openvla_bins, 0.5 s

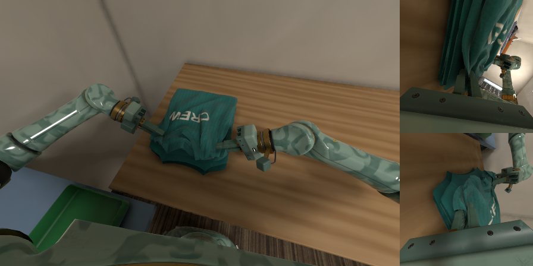R 68 47 450, -83 17 53, -51 -64 -58, 7. L -141 2 479, 81 51 29, 53 -43 -73, 8. Base. Head 9 54. Camera 448, 0 -58 -81

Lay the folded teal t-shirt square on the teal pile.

128 130 126 133 127 129 12 128 130 127 132 130 126 13 128 128 128 128 128
